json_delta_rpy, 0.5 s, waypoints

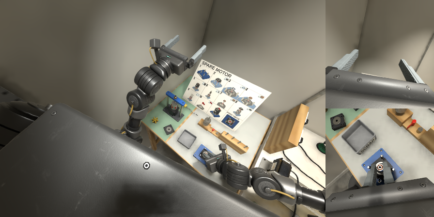R 346 -126 55, 39 40 -83, 71 -70 0, 17. L 544 137 502, 93 -30 20, -32 -95 7, 110. Base. Camera 112 30 750, 48 24 -85, 44 -90 0

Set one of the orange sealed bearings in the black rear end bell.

{"right": {"position": {"x": 2.4, "y": -0.1, "z": -7.9}, "grip": 0.11}, "left": {"position": {"x": 0.2, "y": 0.3, "z": -0.1}}}
